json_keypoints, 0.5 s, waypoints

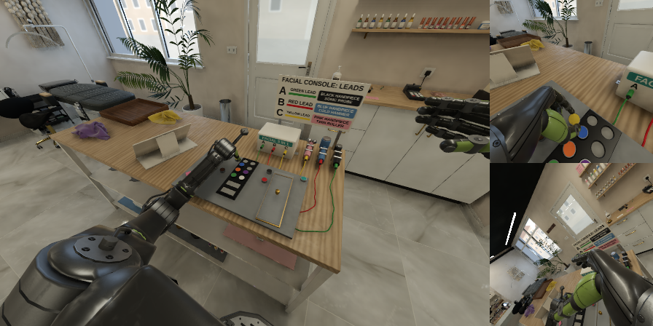R 430 -94 462, -2 99 -10, 99 4 10, 96, tips 15 -12 123, 21 106 124, 4 106 125, -13 107 122, -28 104 102. L 622 393 71, 48 -21 -85, -41 -91 -1, 12, tips 15 -28 124, 15 -65 125, 7 -45 63, -10 -42 56, -22 -42 51. Base. Camera 97 43 570, 66 38 -65, 50 -87 0
{"right": {"points": [432.6, -213.8, 473.8, 372.0, -96.5, 455.5, 487.3, -92.4, 467.5], "thumb": [15.0, -12.0, 123.1], "index": [21.1, 105.6, 124.2], "middle": [3.9, 106.2, 125.3], "ring": [-12.5, 106.7, 121.6], "little": [-28.1, 104.3, 102.2]}, "left": {"points": [564.6, 418.5, 173.6, 615.7, 378.7, 71.4, 628.9, 407.7, 71.6], "thumb": [15.1, -28.0, 124.1], "index": [15.4, -64.8, 125.3], "middle": [6.9, -45.0, 62.7], "ring": [-10.4, -42.2, 56.3], "little": [-21.9, -42.1, 51.3]}, "base": [0.0, 0.0, 0.000]}

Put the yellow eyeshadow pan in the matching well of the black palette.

{"right": {"points": [432.8, -214.6, 473.6, 372.2, -97.3, 455.3, 487.5, -93.2, 467.4]}, "left": {"points": [569.8, 356.2, 159.0, 622.2, 319.1, 57.1, 631.1, 337.0, 57.1], "thumb": [16.5, -38.1, 121.9], "index": [16.7, -55.2, 122.8], "middle": [6.9, -45.0, 62.6], "ring": [-9.6, -41.7, 56.8], "little": [-21.3, -41.2, 51.9]}, "base": [0.3, 0.2, 0.000]}
